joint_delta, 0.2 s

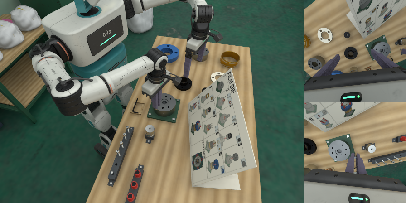R joints 101 21 -96 97 -80 87 -103, 439 -54 140, 0 -1 -100, -4 -100 1, 8. L joints 105 41 -92 94 -78 97 -126, 480 200 198, 0 0 -100, 0 -100 0, 128. Torso joints 391. Base. Camera 733 -473 824, -37 49 -79, 82 58 -3

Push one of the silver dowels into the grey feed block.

R487429504451491490449492 B500500500
